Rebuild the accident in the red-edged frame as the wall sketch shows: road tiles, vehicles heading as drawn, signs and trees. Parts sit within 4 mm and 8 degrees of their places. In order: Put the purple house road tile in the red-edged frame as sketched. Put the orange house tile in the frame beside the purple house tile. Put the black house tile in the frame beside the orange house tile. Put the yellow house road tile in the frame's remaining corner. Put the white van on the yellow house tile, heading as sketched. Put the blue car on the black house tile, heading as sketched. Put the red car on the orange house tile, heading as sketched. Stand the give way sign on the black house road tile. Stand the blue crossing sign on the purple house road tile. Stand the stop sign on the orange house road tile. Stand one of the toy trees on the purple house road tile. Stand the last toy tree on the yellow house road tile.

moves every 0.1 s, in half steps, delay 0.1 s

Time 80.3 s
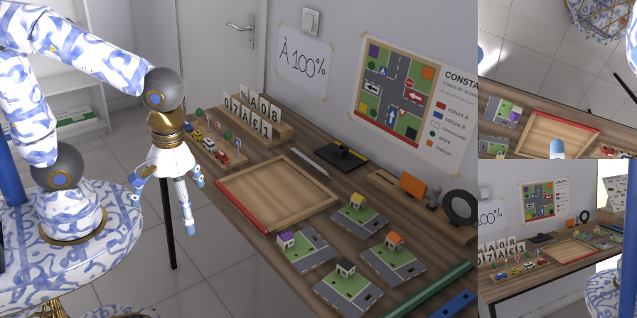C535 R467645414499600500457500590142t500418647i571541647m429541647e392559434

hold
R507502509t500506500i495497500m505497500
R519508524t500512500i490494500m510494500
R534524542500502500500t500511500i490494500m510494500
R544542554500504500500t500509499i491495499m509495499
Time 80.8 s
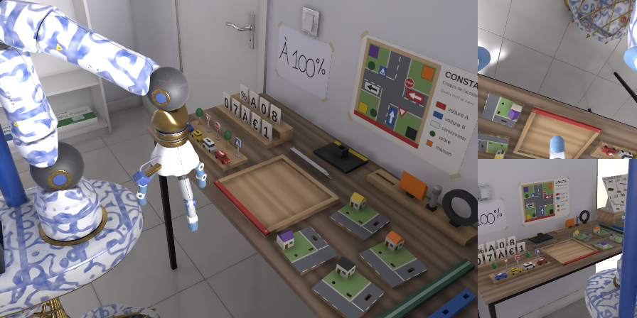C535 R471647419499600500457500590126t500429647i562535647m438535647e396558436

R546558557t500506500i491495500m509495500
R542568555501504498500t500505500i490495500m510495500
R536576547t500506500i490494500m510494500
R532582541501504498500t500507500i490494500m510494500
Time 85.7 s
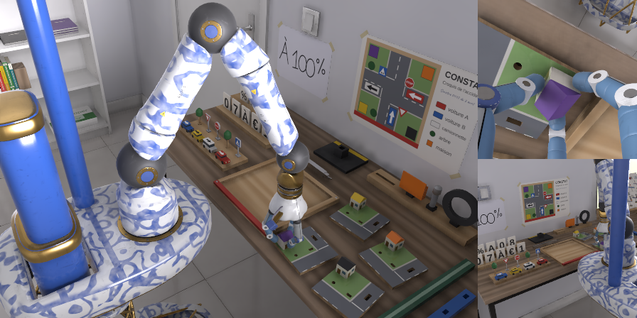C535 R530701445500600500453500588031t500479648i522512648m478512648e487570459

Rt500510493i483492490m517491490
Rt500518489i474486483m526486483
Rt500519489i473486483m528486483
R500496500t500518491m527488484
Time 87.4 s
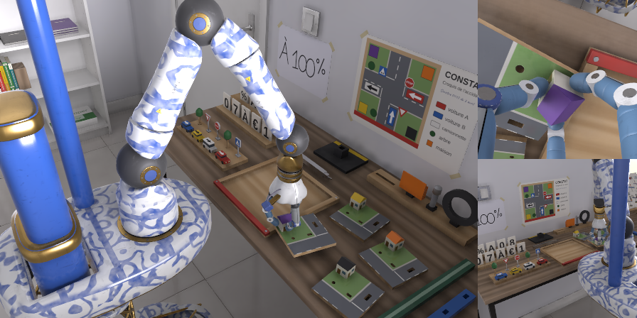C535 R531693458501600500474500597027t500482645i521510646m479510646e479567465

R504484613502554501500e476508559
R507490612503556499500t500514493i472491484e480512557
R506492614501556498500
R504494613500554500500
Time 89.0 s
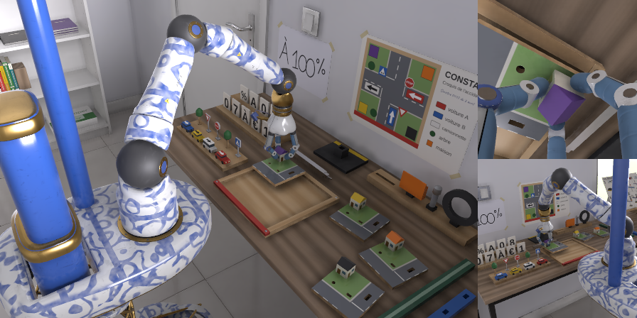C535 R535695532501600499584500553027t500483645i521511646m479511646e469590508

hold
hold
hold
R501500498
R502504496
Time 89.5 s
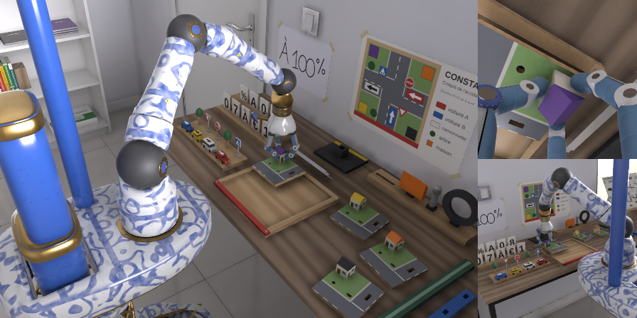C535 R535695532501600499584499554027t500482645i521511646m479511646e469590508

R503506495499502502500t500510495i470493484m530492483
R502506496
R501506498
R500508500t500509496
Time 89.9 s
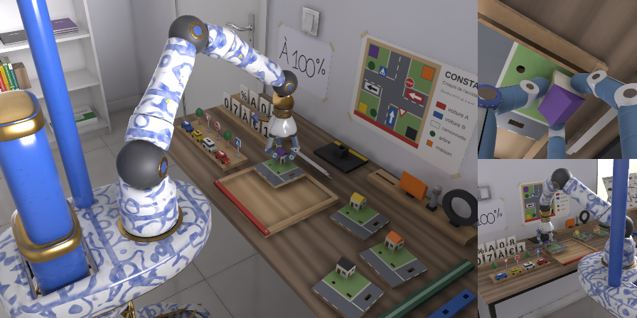C535 R535697531501600499585500553027t500483645i521511646m479511646e470591508

R498510499
R499512502
R500510504m531493483
R502508505
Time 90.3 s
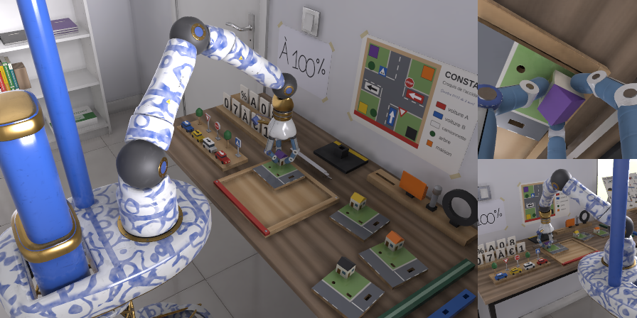C535 R535699532501600499585500553027t500482645i521511646m479511646e470592509

R503504504t500508496
R502502501i470493484
hold
hold
R500500500t500507497i473490485m528490484
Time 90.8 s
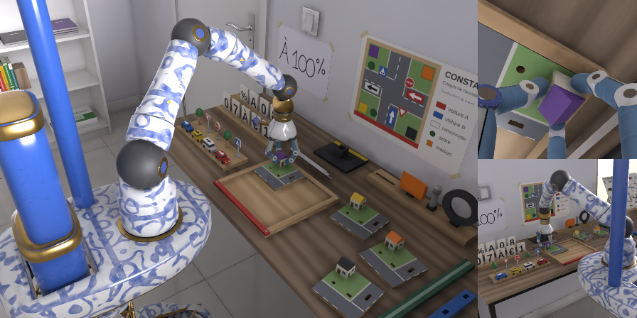C535 R535700532501600499585500553028t500482645i521511646m479511646e471593510

R500502500t500503499i487496495m513496495
Rt500499500i500500501m500501500
Ri501501500m499501500
Rt500499500i501501500m499501500
R500502500t500498500i501502500m499501500
Rt500496500i502503500m498502500
Rt500489501i507506500m493505500
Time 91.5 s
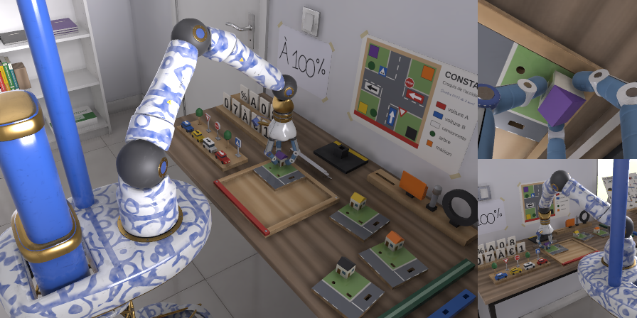C535 R535701532501600499585500553034t500479645i524513646m476512646e471593510

Rt500489501
Ri504502500m496503500
Rt500496500m500501500
R500490500t500494500i503501500m498502500
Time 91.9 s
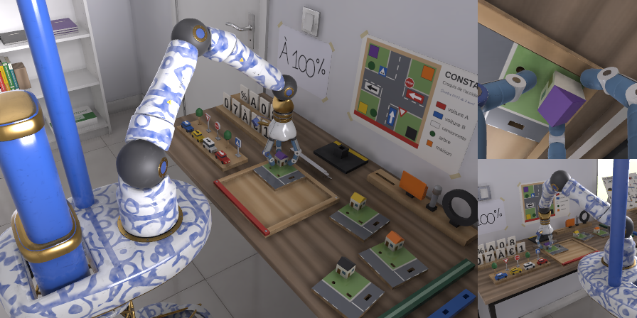C535 R535701532501600499585500553050t500468646i529517646m471517646e471593510

R500468500t500490500i507504500m493505500
R505446494t500490500i508505500m492505500
R515430478
R531436457500502500500e503472475
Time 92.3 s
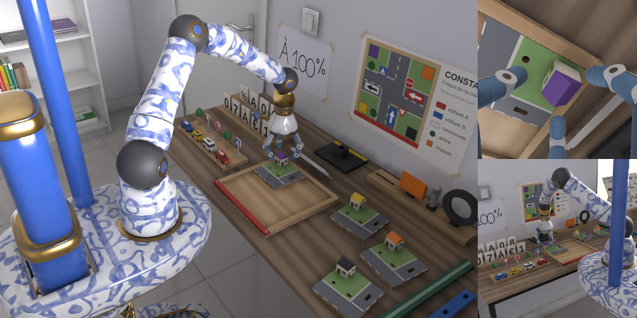C535 R537691531501600499585500553068t500458646i536521646m464521646e470588506

R550460433e523484475
R562482417500504500500e539492474
R565492409e549498472
R566494407500504500500e550502473
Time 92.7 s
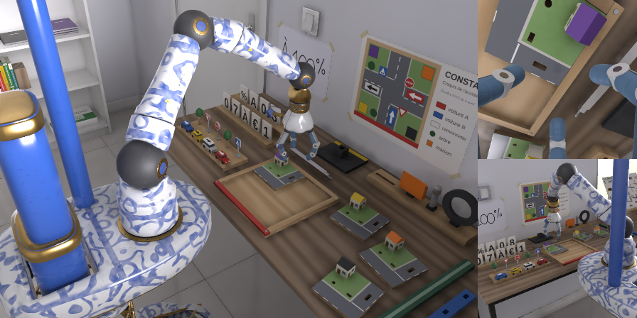C535 R548685515501600499586500551070t500457646i537521646m463522646e476585500

R565496409
R567496410500504500500
R567498410
R565498411498504499500
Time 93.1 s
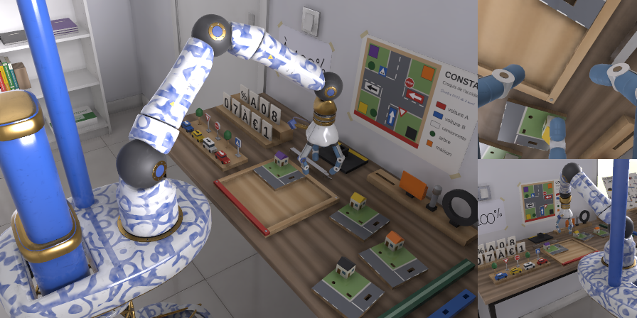C535 R562684496500600500587500549070t500457646i537522646m463522646e488587494

R565500409e554522470
R565500409500504500500e558526468
R565502409e558528461
R565502411501502498500e558528457
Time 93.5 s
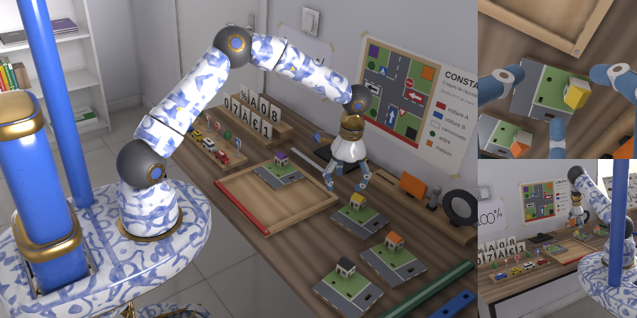C535 R576684477499600500588501547070t500457646i537522646m463522646e500592486

R565504411501504498500
R565504411
R565506409500504500500
R564508413
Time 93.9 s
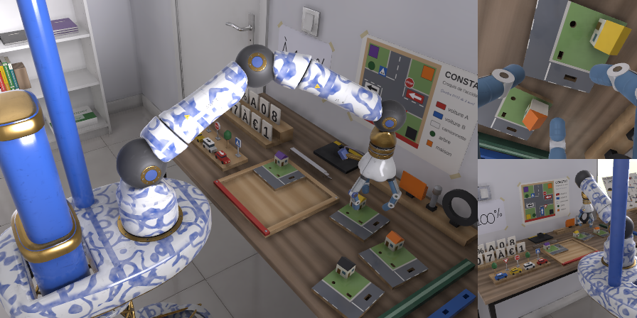C535 R589685458499600500589501545070t500457646i537522646m463522646e513600475

R561512418499502497500
R551516431499502497500
R532522456501502498500
R517520477501502498500
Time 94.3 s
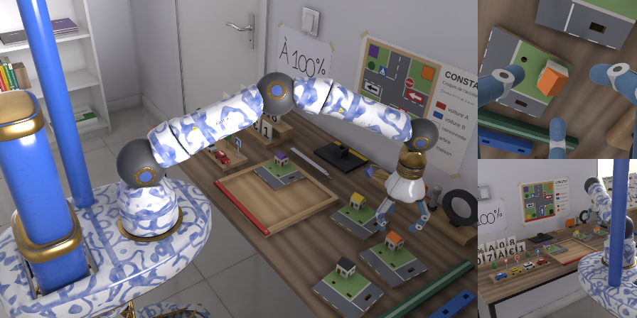C535 R600689443499600500590501543070t500457646i537522646m463522646e522611463

R506510492
hold
R500500500
hold
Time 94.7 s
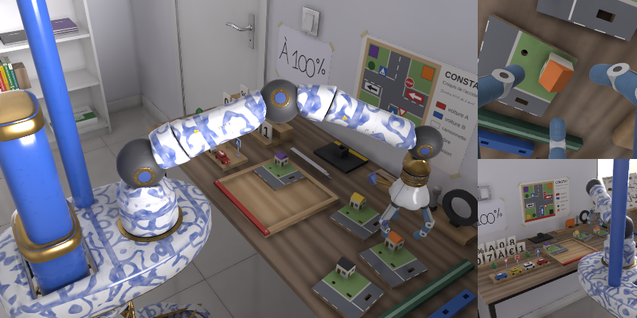C535 R601690442500600500590500543070t500457646i537522646m463522646e523612462

hold
R497518501500496500500t500504500i496498500m504497500
R496536500500494500500t500510500i491495500m509495500
R497544501t500511500i490494500m510494500e507520508
R500542500500498500500t500511500i490494500m510494500e507524508
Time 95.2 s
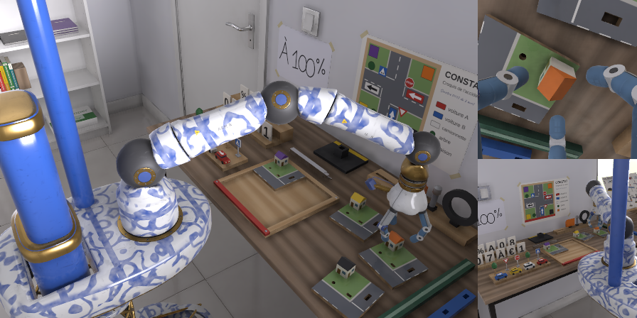C535 R600696442500600500589500545054t500465646i531518647m470518647e524614463

R500532500t500511500i490494500m510494500
R500522500t500511500i490494500m510494500
Rt500511500i490494500m510494500
R500504500t500511500i500501500m500501500
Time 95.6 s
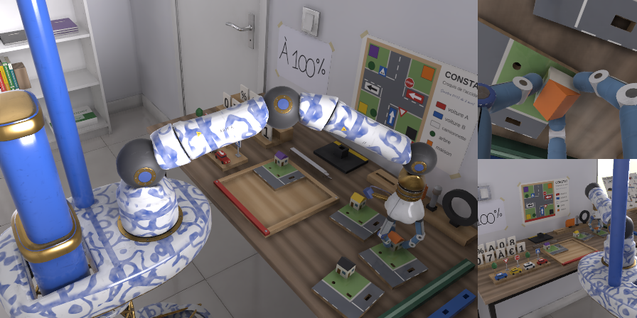C535 R600701442500600500589500546033t500477647i522512647m478512648e524617463

Rt500506497i490495495m511495495
R500502500t500512493i479489488m522489488
Rt500508494m523488488
Ri479491490m521490489
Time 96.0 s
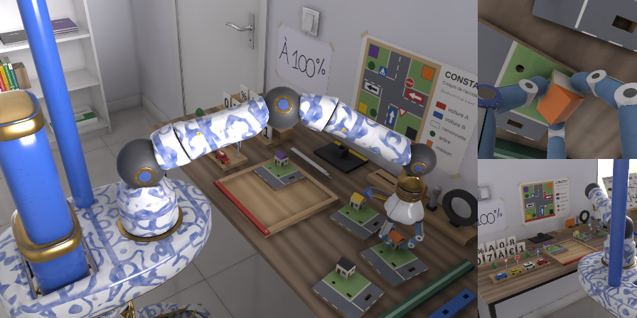C535 R600702442500600500589500546028t500481645i521510646m479510646e524617463

Ri480493490
R500494500m521492490
R500490500i479494491
R500488500
R500486500
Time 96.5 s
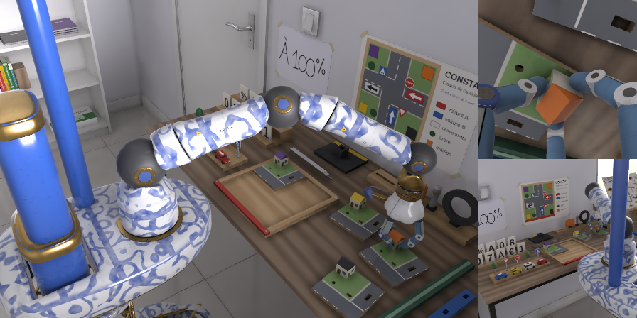C535 R600700442500600500589500546028t500481645i521510646m479510646e524616463

hold
R498494499
Rt500511495i476493489m524492488
R500498500t500513493i474492486m527491485
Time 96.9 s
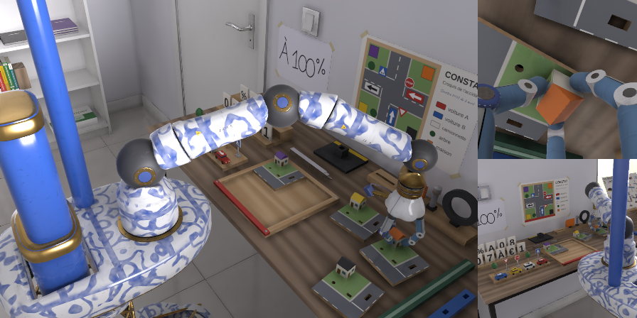C535 R600699442500600500589500546028t500481645i521510646m479510646e524615463

R499496502499502502500t500515492i471491484m529489483
R490484511500512500500
R480468524500524500500t500513493
R461464550501546498500m530489483
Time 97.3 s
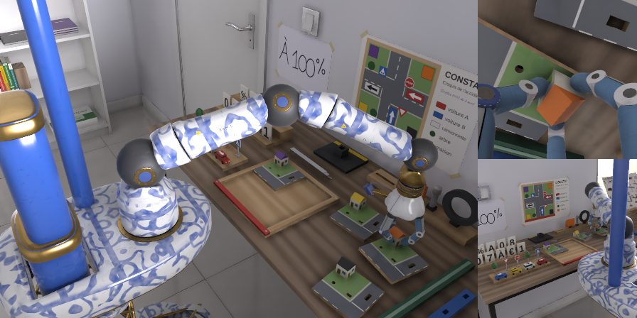C535 R599697444500600500591500540027t500482644i521511646m479511646e522612466

R443468573499562497500t500513494
R433476585498572499500
R430484586500574500500e435462584
R432490587500572500500e434474582
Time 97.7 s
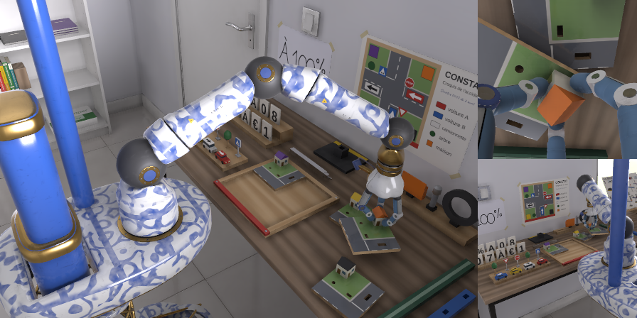C535 R587691459502600499600498497027t500482644i521511646m479511646e510601482

R431494589498572499500e432480578
R432498587498572499500e432486572
R430502586498572499500e432494569
R434508584497570501500t500512494i470491483m530490482e436502565
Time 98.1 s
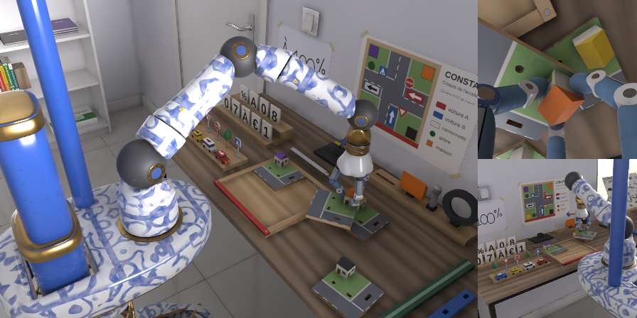C535 R573690477503600498585496447027t500482644i521511646m479511646e495597498

R442512574499564502500e445510556
R460520552499546502500
R477524529500528500500t500511494i471492484m530491483
R490518511
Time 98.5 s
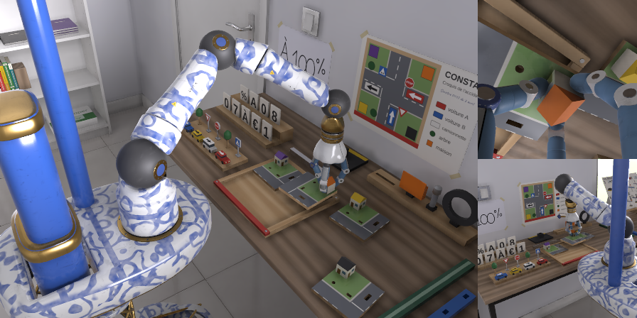C535 R562694490502600495557495418027t500482644i520511646m479511646e487600507

R496506503500504500500
R500500500
Rt500510495
R500500500
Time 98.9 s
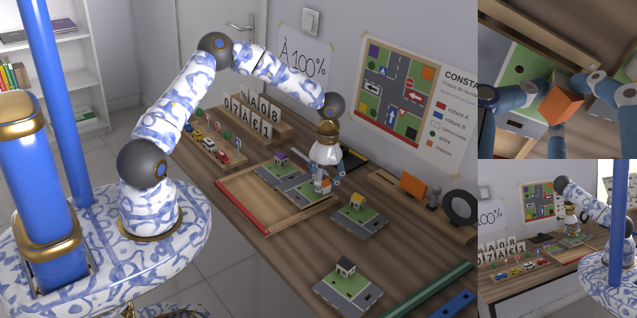C535 R562695491502600495554495416027t500482644i521511646m479511646e487600507

R499504502498500499500
R499508502496500498500
R499510502495500497500
R499508502
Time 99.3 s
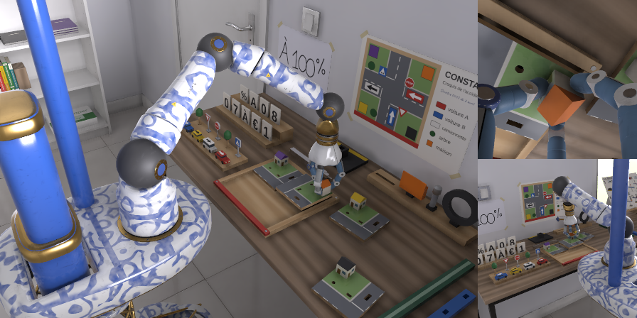C535 R561697491503600493554492416027t500482644i521511646m479511646e486602508

R497506505498498499500t500509496
R494504508
R496504505501500503500i470493484m531492482
R500506500503502504500
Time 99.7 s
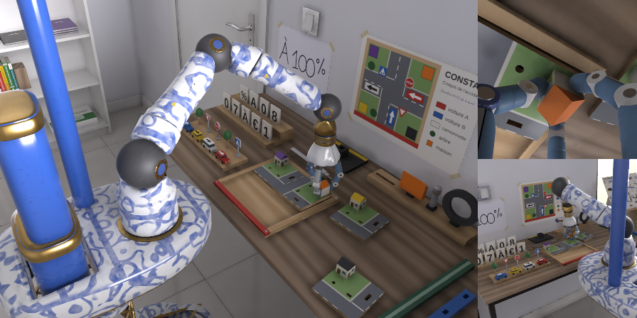C535 R561698492503600492555492417027t500482644i520511646m479511646e485602509

R503508499505500504500
R505508498505500503500t500508496
R505508498505500503500
R503506499
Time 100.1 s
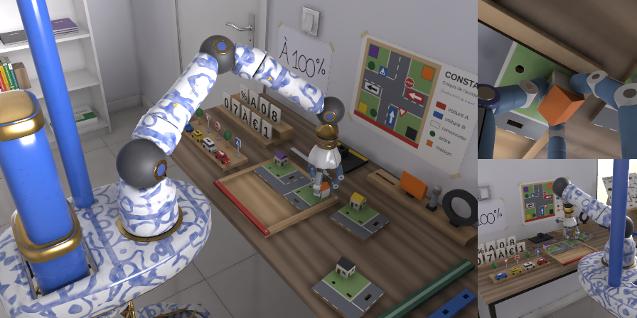C535 R562700492501600496554496416027t500482644i520511646m479511646e488603508

Rt500508497
Ri470493484
hold
R501500498t500506497i476492487m526491486
R500502500t500502499i490498497m511497496
R500502500t500499500i500501500m500501500
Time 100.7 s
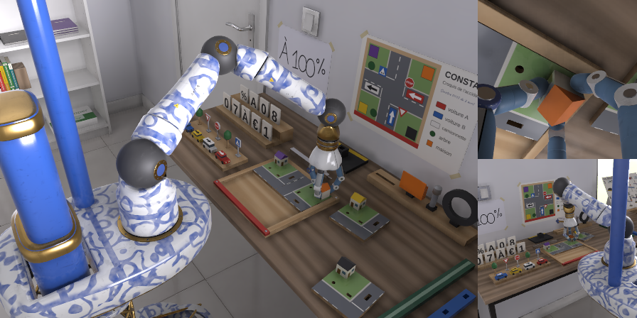C535 R562700492500600496554497416028t500482645i521511646m479511646e489603507

Rt500499500i501501500m499501500
Rt500498500i501501500m499501500
Rt500498500i501501500m499501500
Rt500494500i504503500m496503500
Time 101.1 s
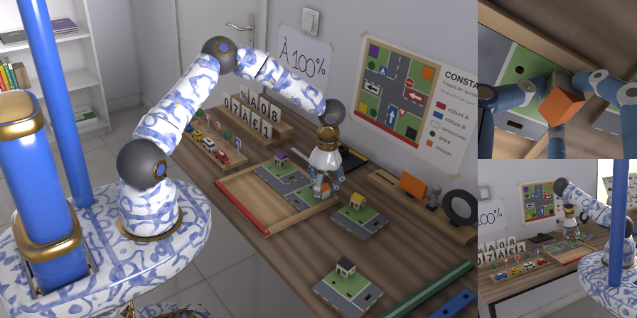C535 R562701492500600496554497416033t500479645i523512646m476512647e489603507

Rt500489501i508505500m493505500
R500500500t500490501i506504500m495504500
Rt500493501i503502500
Rt500497501
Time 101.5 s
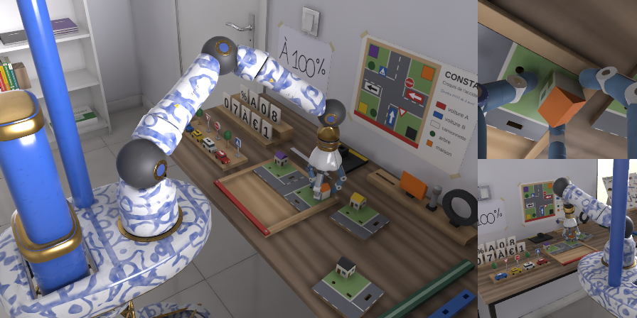C535 R562701492500600496554497416050t500469646i529516646m471517647e489603507

R500486500t500493501i504503500m496503500
R500466500t500489501i508505501m492505500
R500444491500502500500i507505500
R500428476500504500500i505503500
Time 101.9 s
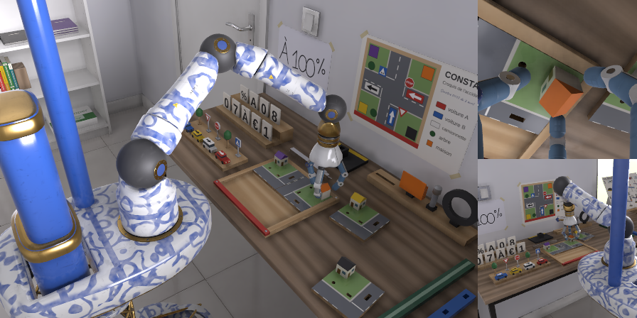C535 R562694492500600496554497416065t500459647i535520647m465520647e487600506

R503436448500510500500e497470479
R504460418502514501500e510478474
R504482398502516501500
R504492393502516501500
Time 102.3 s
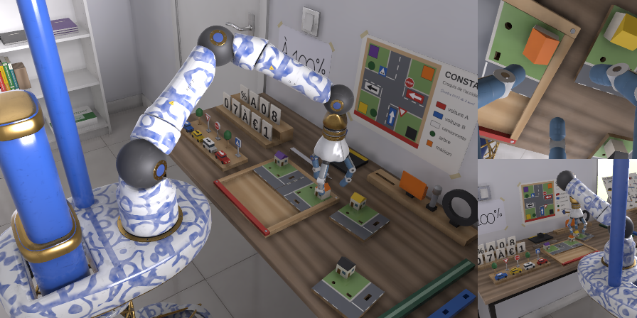C535 R562685477500600497546498411070t500457647i537521647m463521647e489594500

R503496395500516500500
R504498393500516500500
R503500395500516500500e536500462
R502500393500516500500e539504459
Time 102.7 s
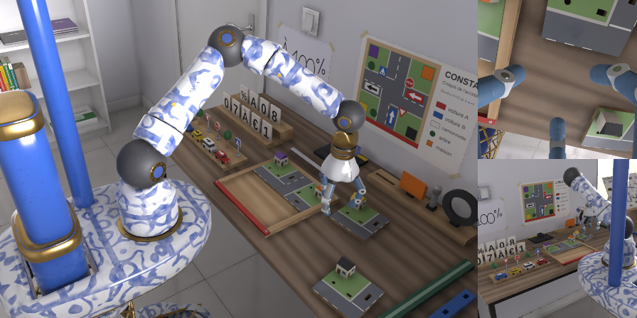C535 R563685454500600498536499407070t500457647i537521647m463522647e496592492

R503502395502516501500e541506455
R503504395502516501500e544508450
R504510398501516498500e541510451
R504514404501516498500
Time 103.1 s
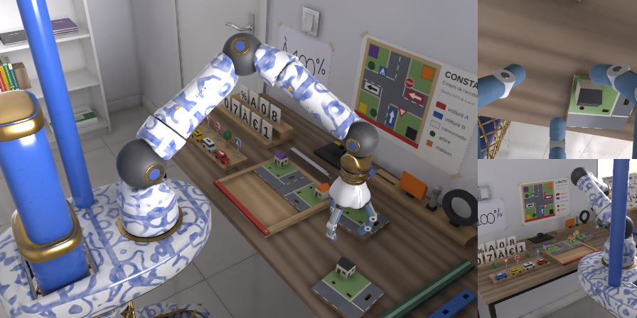C535 R563686432500600500524500403070t500457647i537521647m463522647e505594481

R502518426500512500500
R501524452500508500500
R501520480
R501510494
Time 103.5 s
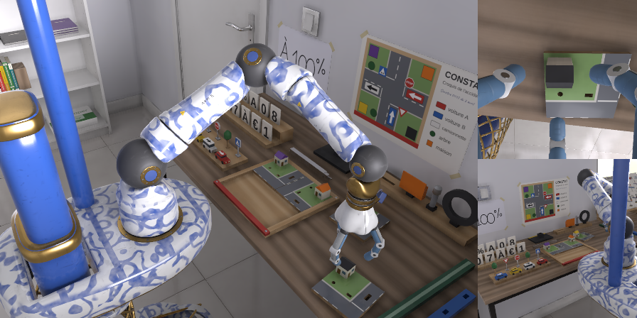C535 R564690421500600501518501402070t500457647i537521647m463522647e511597475

hold
hold
R499502502t500501500m501500500
R499518502t500507500i495497500m505497500
R500534500t500512500i490494500m510494500
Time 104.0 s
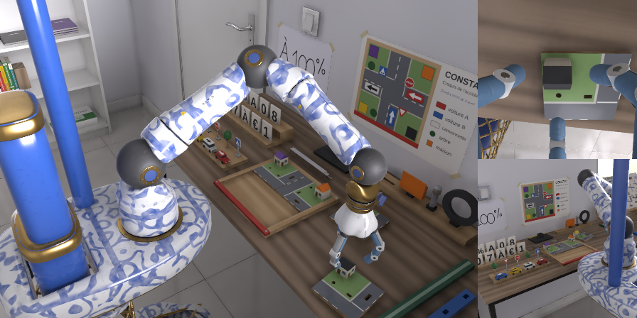C535 R564692421500600501518501402067t500459647i537521647m464521647e511597475

R500542500t500513500i490494500m510494500
R500542500t500513500i489494500m511494500
R502532501t500513500i489494500m511494500
R500522500t500513500i489494500m511494500
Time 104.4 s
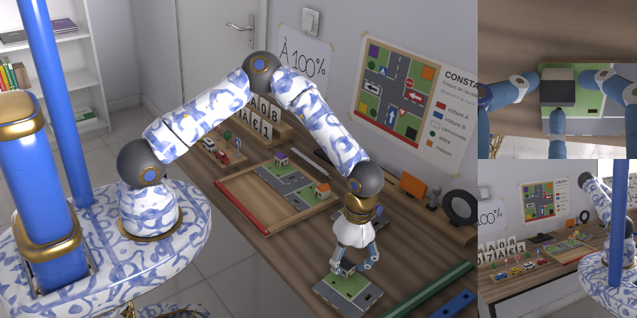C535 R564700421500600501518501402037t500475647i524514647m476514647e514601474

R500510500t500500499i495497500m511493500
Rt500506497i494494497m504497498
Rt500515492i484488490m513492491
Rt500524489i475484484m521488485
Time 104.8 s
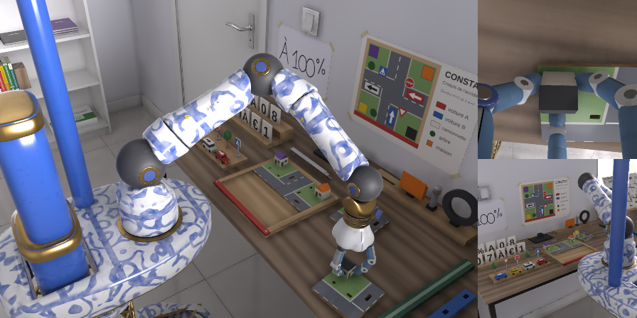C535 R564701421500600500518500402031t500477647i522514647m481510647e514601474

Rt500518492i481487489m516492491
R500496500i482486490m514492492
R500492500t500516493i483485490e498502508
R500486500
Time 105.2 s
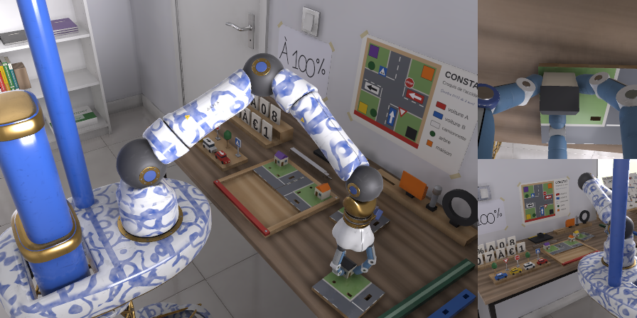C535 R564701421500600501518501402029t500478647i521514646m482510646e514602475

R500486500
R498490499
Ri483484490m514492493
R500498500
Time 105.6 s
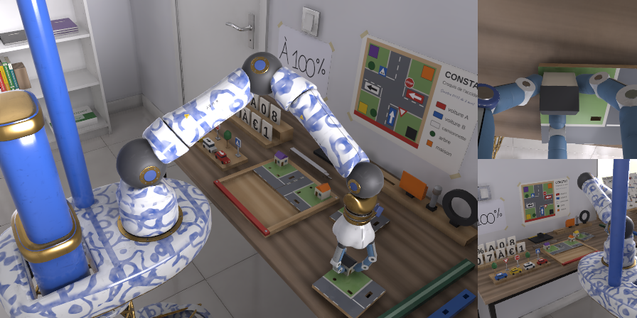C535 R564699421500600501518501402029t500478647i521514646m482510645e514601475

hold
R500496500
R500478500i483483490m514493493
R499456502498496499500
R493448506498470499500t500517492i482482488m515492492
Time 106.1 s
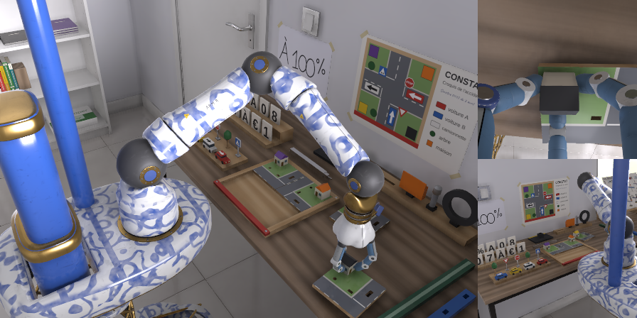C535 R564696421500600501518501402030t500478647i522514647m483511645e512599475

R487452514500442500500t500519491i479481486m517490490
R475466524502428501500t500521489i477479484m519488488
R467480533500426500500t500522489i475479483m520488488e460456505
R461490539500426500500e458460509
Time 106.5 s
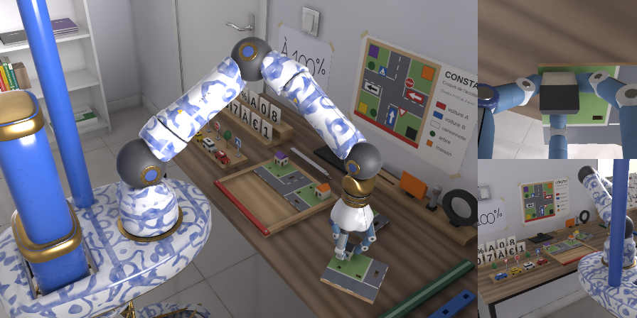C535 R560688425500600501556500417029t500478646i522513647m483511645e504589475

R458494542502426501500e456460504
R459494540502426501500e457460497
R459494540502428501500
R460496543502426501500
